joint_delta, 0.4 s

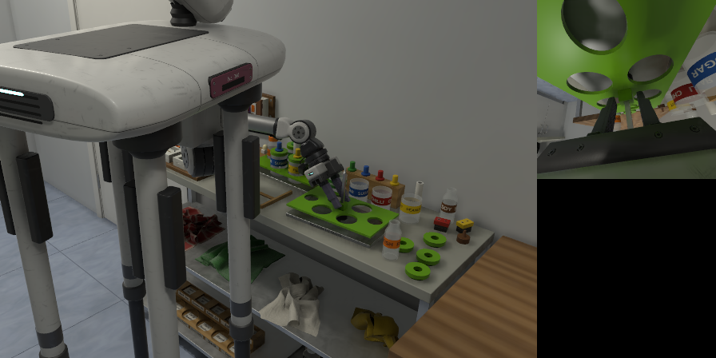R joints -48 88 94 135 80 50 21, 523 -253 62, -16 -63 -76, 97 -23 -1, 36. Torso joints 599. Base. Camera -710 -616 709, 82 39 -42, 44 -90 2

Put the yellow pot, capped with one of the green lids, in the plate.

R487544395497401556501500 B500500500
